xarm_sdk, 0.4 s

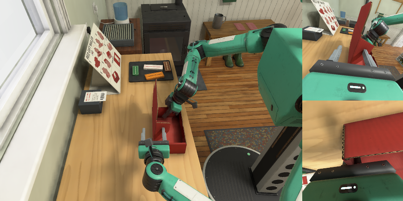R 591 -43 22, 48 5 -88, -8 100 1, 9. L 635 177 165, 7 -98 -17, -100 -8 2, 68. Base. Camera 604 674 836, 6 -71 -70, -100 -7 -1
right.set_servo_cartesian([590.6, -42.8, 21.8, 179.1, 28.7, -175.6])
right.set_gripper_position(69)
left.set_servo_cartesian([635.4, 176.7, 165.0, 174.1, -80.3, -79.7])
left.set_gripper_position(526)
base.move(0.0, 0.0, 0.0)

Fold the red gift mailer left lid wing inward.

right.set_servo_cartesian([591.8, -42.5, 18.1, 179.8, 29.9, -175.0])
right.set_gripper_position(0)
left.set_servo_cartesian([639.9, 159.6, 164.8, 174.0, -80.3, -79.4])
base.move(0.0, -0.1, 0.0)
